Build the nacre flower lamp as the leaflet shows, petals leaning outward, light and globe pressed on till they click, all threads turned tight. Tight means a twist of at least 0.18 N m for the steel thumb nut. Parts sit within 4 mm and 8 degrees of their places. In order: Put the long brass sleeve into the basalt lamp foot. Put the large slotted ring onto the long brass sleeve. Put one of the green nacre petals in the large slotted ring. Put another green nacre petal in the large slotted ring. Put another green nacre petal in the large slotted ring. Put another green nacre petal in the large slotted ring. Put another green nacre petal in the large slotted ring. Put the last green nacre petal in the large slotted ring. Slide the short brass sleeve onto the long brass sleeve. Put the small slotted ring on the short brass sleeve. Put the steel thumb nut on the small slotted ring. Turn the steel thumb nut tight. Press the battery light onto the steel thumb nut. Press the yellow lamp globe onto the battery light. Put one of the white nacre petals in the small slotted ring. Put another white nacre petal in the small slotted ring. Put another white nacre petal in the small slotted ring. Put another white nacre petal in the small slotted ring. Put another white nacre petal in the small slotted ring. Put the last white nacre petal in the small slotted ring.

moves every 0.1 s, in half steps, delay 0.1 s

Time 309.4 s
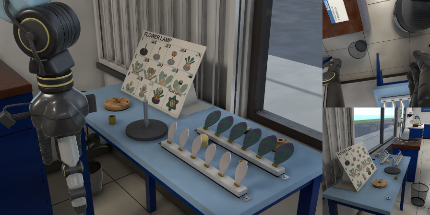C524 R452601403501600499462501592152t500408676i530590678m500590678r470590678e373452432

hold
R498500510t500503500i500497500m500497500r500497500
R500500524t500507500i500493500m500493500r500493500
R499500551t500510500i500490500m500490500r500490500
R498502579t500510499i500490499m500490499r500490499
R496502603t500509499i500490499m500490499r500490499
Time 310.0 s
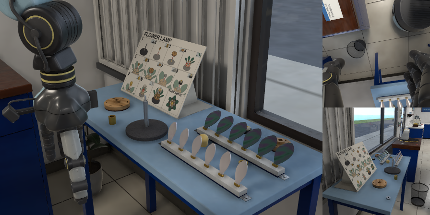C524 R452601411501600499462501592141t500416676i530581679m500581679r470581679e374450435

R496502615t500507500i500490500m500490500r500490500
R495502621t500507500i500490500m500490500r500490500
R494502623t500507500i500489500m500489500r500489500
R496502623t500507500i500489500m500489500r500489500
R496502623t500508499i500489500m500489500r500489500
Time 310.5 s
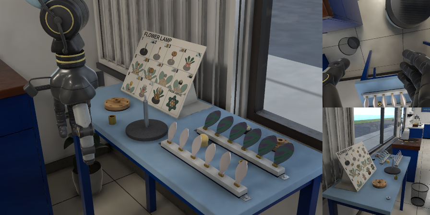C524 R451602443501600499462502592114t500427676i530565678m500565678r470565678e377443450

R496502623t500508499i500489500m500489500r500489500
R494504623t500509500i500489500m500489500r500489500
R496504623t500509500i500488500m500488500r500488500
R496502623t500510500i500488500m500488500r500488500
R496502623502500502500t500511500i500488500m500488500r500488500
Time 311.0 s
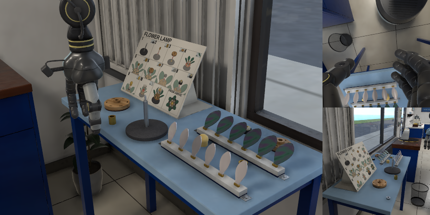C524 R450603478501600499462501592085t500439676i530548678m500548678r470548678e383439466

R496504623t500510500i500489500m500489500r500489500
R499506622t500510500i500495500m500495500r500495500
R497504621t500510500i500495500m500495500r500495500
R496504623t500511500
R498506624t500512500i500497500m500497500r500497500
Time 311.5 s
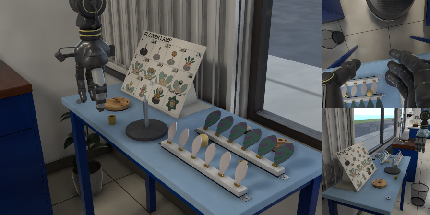C524 R449604512500600499462501592059t500453676i530536678m500536678r470536678e390439482

R499506622t500503500i500497500m500497500r500497500e532512548
R497506621t500510498i500493499m500493499r500493499
R497508621t500502500i500499500m500499500r500499500
R498510624t500503500
R501510622i500503500m500503500r500503500
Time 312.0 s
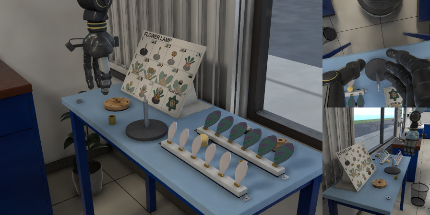C524 R448606546500600499462500592044t500463675i530531678m500531678r470531678e398443498

R499512618i500502500m500502500r500502500
R499514609t500501500
R501516598
R501514573
R502510545
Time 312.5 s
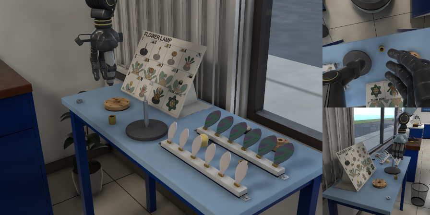C524 R448610576500600500462500592046t500464676i530533678m500533678r470533678e407449515

R500504522
hold
hold
R500500500
hold
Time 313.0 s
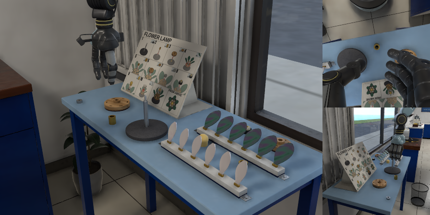C524 R448611580500600500462500592045t500464676i530533678m500533678r470533678e409452519

hold
R500508500e500510498
R500522500e500524498
R500536498e500536498
R500546498e504544503
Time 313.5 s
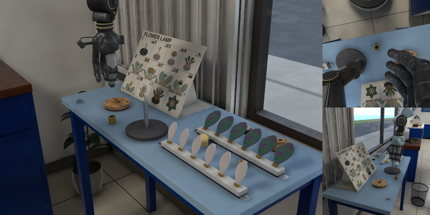C524 R448615581500600500462500592045t500464676i530533678m500533678r470533678e409454519

R500552500e507548505
R500548500e504544503
R498540500e500540500
R498536500e498538500
R500538500e498538500
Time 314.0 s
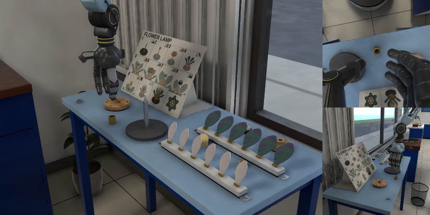C524 R448627580500600500462500592045t500464676i530533678m500533678r470533678e410466520

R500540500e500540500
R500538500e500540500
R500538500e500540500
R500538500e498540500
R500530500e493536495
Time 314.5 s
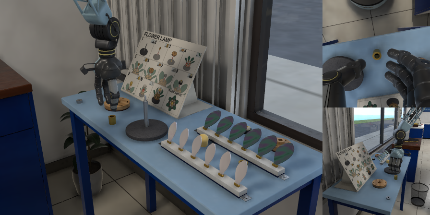C524 R448638580500600500462500592045t500464676i530533678m500533678r470533678e410477520

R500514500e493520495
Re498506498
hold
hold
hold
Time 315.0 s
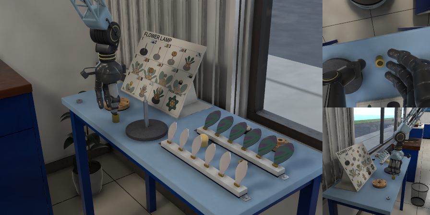C524 R448641580500600500462500592045t500464676i530533678m500533678r470533678e409482519

hold
R507496507
R515492519
R522494534
R527496543
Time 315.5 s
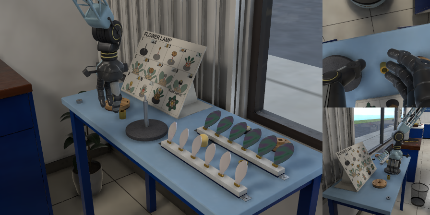C524 R450640583500600500462500592045t500464676i530533678m500533678r470533678e409482520

R522502536
R514506523
R506504509
hold
hold
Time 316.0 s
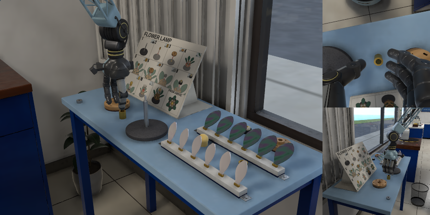C524 R455640590500600500462500592045t500464676i530533678m500533678r470533678e413486524

hold
R503508505t500501500i500499500m500499500r500499500
R506518509i500499500m500499500r500499500
R510530512t500506499i500497500m500497500r500497500
R510536514t500503500i500498500m500498500r500498500
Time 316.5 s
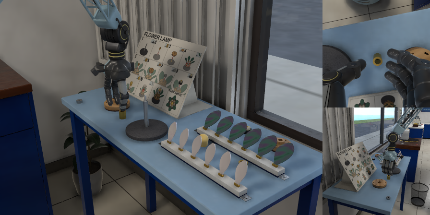C524 R456643592500600500462500592044t500465676i530532678m500532678r470532678e414487525

R506538509t500504499i500498500m500498500r500498500
R503534505t500500501
R500526500
R500518500
hold
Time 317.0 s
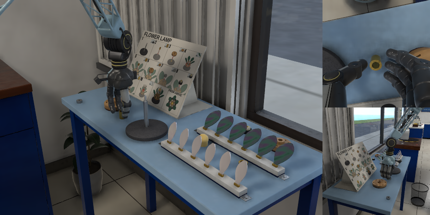C524 R457652593500600500462500592039t500468676i530530678m500530678r470530678e419493529

hold
R500500498
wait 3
Rt500504499i500497500m500497500r500497500
R500500500498500500500t500506499i500496500m500496500r500496500
Ri500496500m500496500r500496500
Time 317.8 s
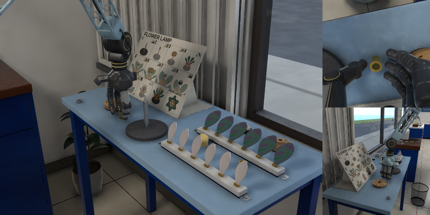C524 R457653593500600500462500592038t500468676i530530678m500530678r470530678e420494530

Rt500505500i500496500m500496500r500496500
Rt500504500i500496500m500496500r500496500
Rt500504500i500496500m500496500r500496500
Rt500504500i500496500m500496500r500496500
Rt500499500i500496500m500501500r500496500
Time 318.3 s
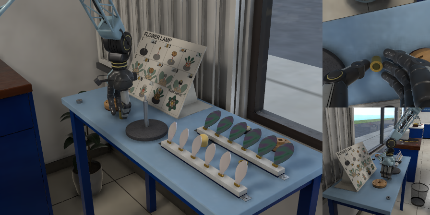C524 R457653593500600499462501592026t500475676i530523678m500524678r470523678e419494530

Ri500496500m500501500r500496500
Ri500496500r500496500
Ri500496500r500496500
Ri500496500r500496500
Ri500496500r500496500
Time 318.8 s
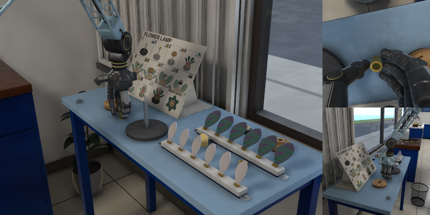C524 R457653593500600499462501592027t500474676i530518678m500524678r470518678e419494530

Ri500496500r500496500
Ri500496500r500496500
Ri500496500r500496500
Ri500496500r500496500
Ri500496500r500496500
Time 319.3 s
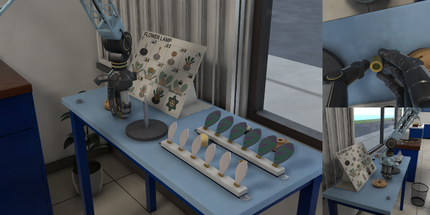C524 R457653593500600499462501592027t500474676i530512678m500524678r470512678e419494530

Rt500501500i500501500r500501500
Rt500507498i500498499m500496499r500498499
Rt500501500i500499500m500499500r500499500
Rt500499500i500497500r500497500
Rt500504499i500499499m500497499r500499499
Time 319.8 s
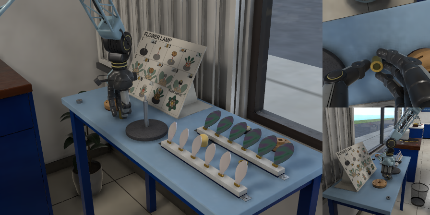C524 R457653593500600499462501592025t500475675i530509678m500524678r470509678e419494530

Rt500511496i500497498m500494498r500497498
Rt500515495i500495498m500492498r500495498
Ri500496498r500496498
Ri500496499m500489497r500496499
Rt500509497m500486496
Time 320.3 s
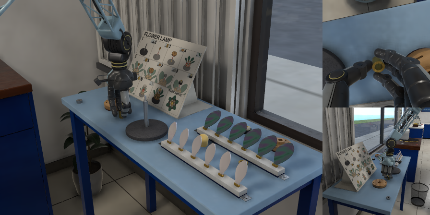C524 R457652593500600499462501592022t500481674i530503675m500526679r470503675e419494530

Ri500498500r500498500
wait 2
Rt500509497i500499500m500485496r500499500
R500494500
R500484498
R503464492
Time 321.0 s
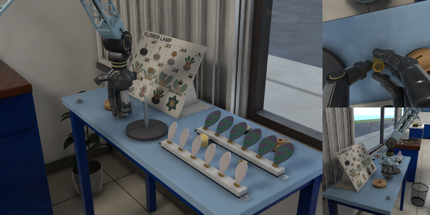C524 R457652593500600499462501592021t500481674i530501675m500526679r470501675e419494530

R511442482
R524422468
R537412454
R547408443i500499500m500484495r500499500
R552408436
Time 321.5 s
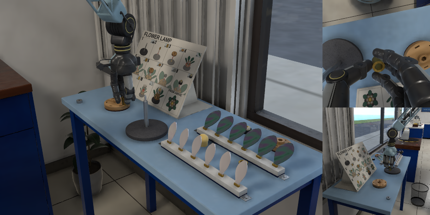C524 R463633585501600500462501592021t500481674i530501675m500526679r470501675e413485520

R557412433
R561416430
R557434433
R547460439502500500500e497496457
R533490451e508504467
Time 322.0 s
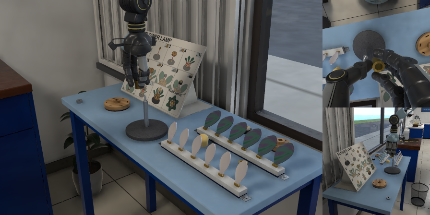C524 R478611566500600500462500592021t500481674i530500675m500525679r470500675e406477505

R518514469
R506524487
R501518496498500500500
R498506498
R498500500
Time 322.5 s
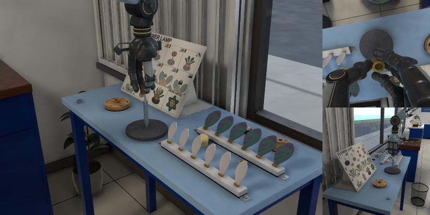C524 R482615560500600500461500592021t500481674i530500675m500525679r470500675e408479500

Rt500509498m500483495
hold
R500500500
R502500498502500502500t500511496i500499499m500483494r500499499
R505502497506500503500
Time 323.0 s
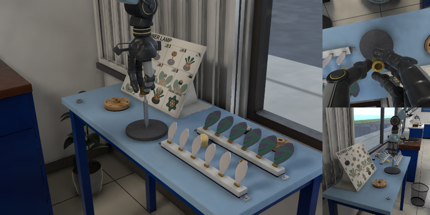C524 R482615561500600500462500592021t500480675i530500675m500525679r470500675e408479501

R505510495509500504500
R503520494509500506500
R503526496505500505500
R502528498
R500528500
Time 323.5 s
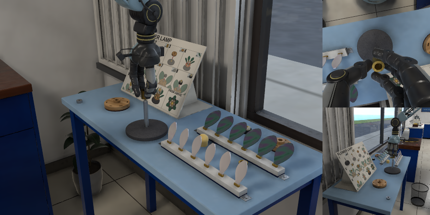C524 R483619560496600506462493592021t500480675i530499674m500525679r470499674e412482497

R500528500
R500532500
R500542500
R500550500
R500552498
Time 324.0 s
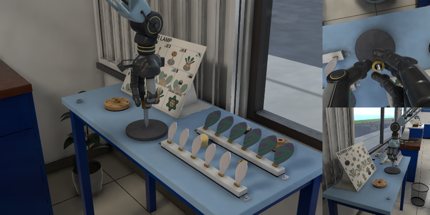C524 R483630560496600506462493592021t500480675i530499674m500525679r470499674e417486498

R498552500
R500554500
R500550500
R500540498
R500528500t500510497i500500501m500482494r500500501
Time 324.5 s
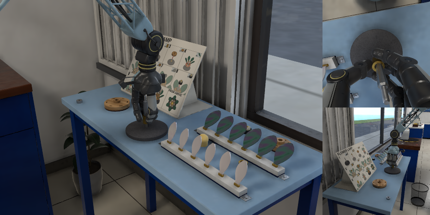C524 R483644560496600506462493592021t500481675i530499674m500525679r470499674e424493500

R500518500
R500508500
hold
hold
Rt500508498i500499500m500486496r500499500
Rt500503499m500495499
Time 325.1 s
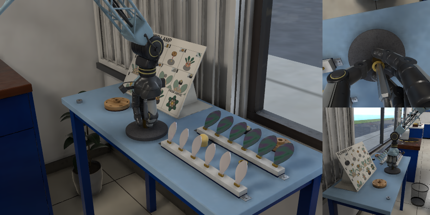C524 R483647560496600506462493592021t500480676i530499675m500525679r470499675e426495501

Rt500499500i500501500m500501500r500501500
hold
Rt500499500i500502500r500502500
Rt500499500i500502500m500501500r500502500
Rt500497499i500504500m500503499r500504500
Rt500492499i500511501m500506499r500511501
Rt500489500i500518502m500507499r500518502
Rt500488501i500518502m500508500r500518502
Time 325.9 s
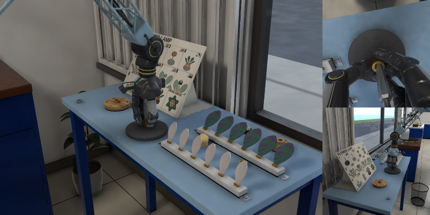C524 R483647560496600506462493592030t500476675i530504675m500530679r470504675e426495501

Rt500489501i500519502m500508500r500519502
Rt500493500i500516501r500516501
Rt500497500m500502500
Rt500501500m500499500
Rt500502500m500498500
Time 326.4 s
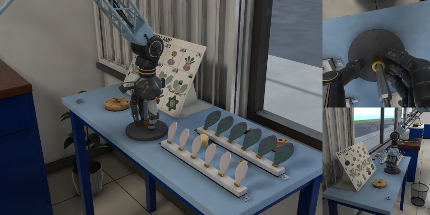C524 R483647560496600506462493592053t500463676i530530678m500539678r470530678e426495501

R500496500m500497500
R500488500m500497500
R500468500m500497500
R500448500m500497500
R498428500m500497500
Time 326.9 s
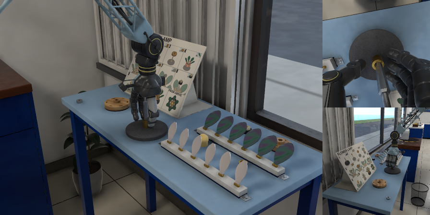C524 R483644560496600506462493592048t500465676i530532678m500536678r470532678e424494500

R498416500
R500414500
R502420502
R502440500
R500462500
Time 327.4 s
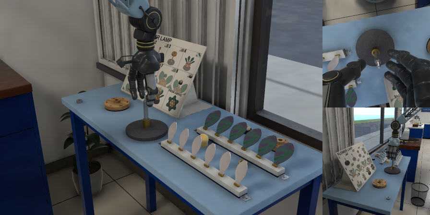C524 R483622560497600506462493592045t500465676i530532678m500533678r470532678e414483497

R500484500
hold
hold
hold
R499490506t500499500i500503501m500502500r500503501
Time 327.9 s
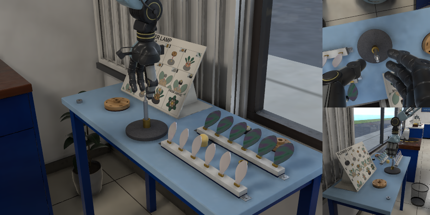C524 R483617560496600506462493592045t500465676i530532678m500533678r470532678e411482497

R495480515t500495500i500506501m500505500r500506501
R485472538t500492500i500509500m500508500r500509500
R475470561498500498500t500489500i500511500m500510500r500511500
R461480580t500488500i500512500m500511500r500512500
R449496593496500499500t500488500i500512500m500512500r500512500
